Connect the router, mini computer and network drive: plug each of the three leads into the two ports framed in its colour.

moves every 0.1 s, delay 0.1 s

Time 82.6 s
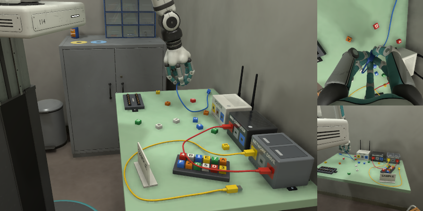C523 R521588517526596512552497415013t500486645i522492646m509512645r491513645l486495645e461439493

R496483452501512496500t500506497i488505494m494493495r506491494l510504494
R494483452501512496500t500507497i487505494m494492495r507490494l511504494
R492484451501513496500t500506497i488505494m494493495l510504495
R490484451501513496500i487505494
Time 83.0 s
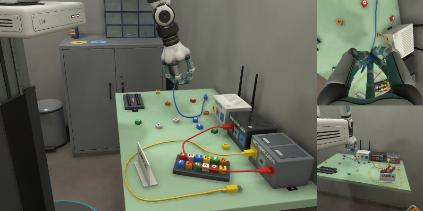C523 R520581498533594508535496406013t500486645i522492646m509512645r492513645l486495645e458430482

R487485451501513496500l510504494
R484486452501513496500t500508496i485505493m493491494r507489493l512505493
R482486453502513496500t500507496i487505493m494492494r506490494l510504494
R480487455502513496500t500508496i485505492m492491494r507488493l512504493
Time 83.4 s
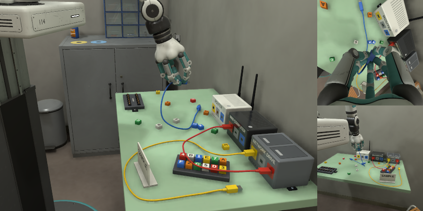C523 R515574477539592503516497401013t500486645i522492647m509512645r492513645l487495645e453423472

R478490457501513497500t500507496i486505493m493491494r507489494l511504494
R476496462501513498500t500508495i484506491m492490493r508488492l513505492
R476502468501512499500t500507496i486505493m493491494r507489493l511504494
R483512480502509499500i487505493m494492494
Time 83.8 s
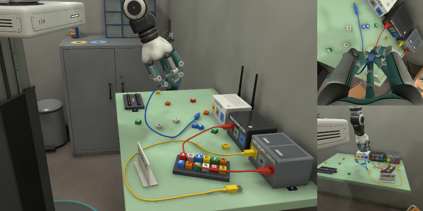C523 R505572460543590498496499400013t500486645i522492647m509512645r492513646l487495645e448418463

R493521492502506499500
R506527503502502499500
R516530511502500498500
R524530516503499496500
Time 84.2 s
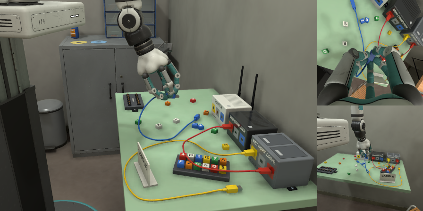C523 R505581458545590498489503401013t500486645i522492647m509512645r492513646l487495645e455424460

R529529518503498494500t500508496i485505492m492491494r508488493l512505493
R532527519503498493500t500509495i483506491m491489492r509487491l514505492
R534525518504499492500t500510494i482507490m490488491r510486490l516506491
R536524518504499491500
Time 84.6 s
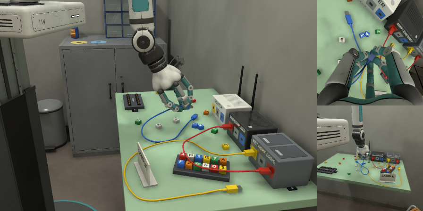C523 R519594466552586503492508401013t500486645i522492647m509512645r492512646l487495645e467438463

R536524518504499491500
R533523516505499491500t500510494l515506490
R530521513505500491500
R524516509505501493500
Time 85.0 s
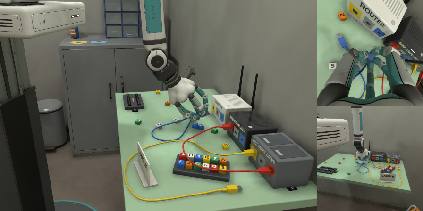C523 R534605474562578509494515401013t500487645i522493647m509512645r492513645l487495645e475454467

R517512507504500494500
R511507504503500496500t500508495i484506491m492490492r508488492l513505492
R505504501502500497500t500506496i487505493m494492494r506490494l510504494
R502501500
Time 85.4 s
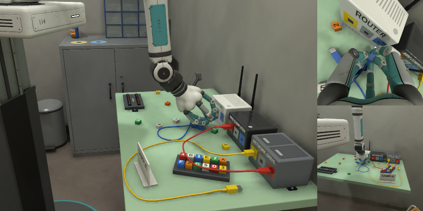C523 R542610477568573512495521402013t500486645i522492647m509512645r492513645l487495645e479464468

Rt500507497
hold
R499500499
hold
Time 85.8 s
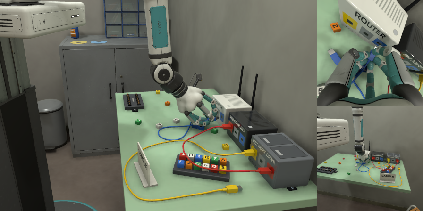C523 R542610477568572512495521402013t500486646i522492647m509512645r492513646l487495645e479465468

R499499499
hold
R501498500500501500500
R503498500
R505499500499501500500
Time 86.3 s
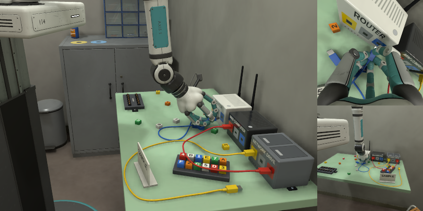C523 R543610477568572512494521402013t500486646i522492647m509512645r492513646l487495645e479465468

R505499500
R505499501
R504499501
R502499500
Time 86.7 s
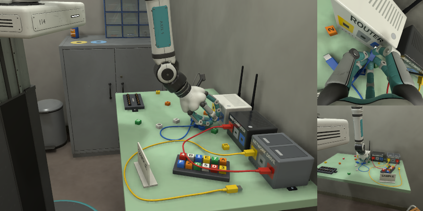C523 R546610477568572511494520402013t500486646i522492647m509512645r492513646l487495645e479466469

R502498499501500499500t500508496i485505493m493491494r507489493l512504494
R501498499501500497500t500509495i484506491m492489493r508487492l513505492
R500496499501500494500t500510494i482506490m491488491r509486490l515505491
R500495499501500493500t500511493i481507489m490487491r510485490l516506490
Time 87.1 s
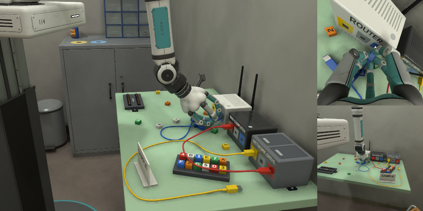C523 R546610477570570511494521402013t500487646i522493647m509512645r492513646l487495645e479467469

R499493499502500493500
R500493500502499493500t500511494i482506490
R501495500501499494500i491503495
R502497500501500496500
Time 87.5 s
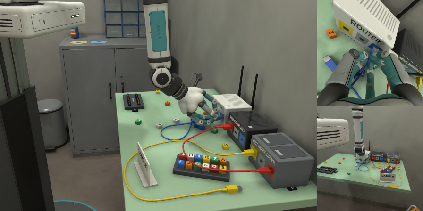C523 R546609477576564513497524403012t500487646i510497641m509512646r492512645l488495645e480468468

R503497500
R505497500
R506497500i495502498l514506492
R507496500t500510494m491488491r508487492
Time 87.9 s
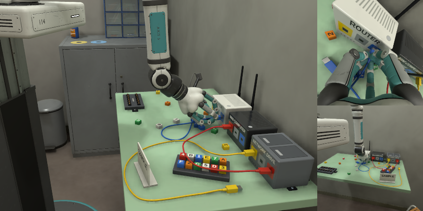C523 R546609477577563513497524403012t500486646i510497640m509512646r492512645l488495645e480469468

R508496501
R510495501
R511495501t500507496i500500501m494491494r506490494l510504494
R512495501t500504498i504499503m497495497r504494497l506503497
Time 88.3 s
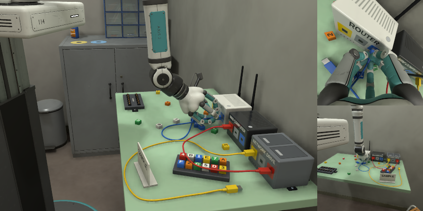C523 R547608478576563513497524403012t500486646i509497641m509512646r492512645l487495645e480469468

R511495501
hold
hold
hold
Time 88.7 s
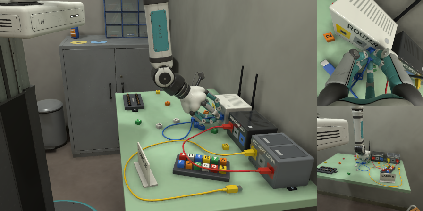C523 R548608478576563513497524403013t500486646i513496643m509512646r491512646l487496645e480468468

R508497501
R507497501
R504497500t500500499i503499501m499498498r502497499l502501499
R501498500t500493500i509497502m504505500r496504500l494498501
R499499499t500488500i512496503m507509500r493509501l488496501
R497499499t500488501i510496502m507509501r493510501l488496501
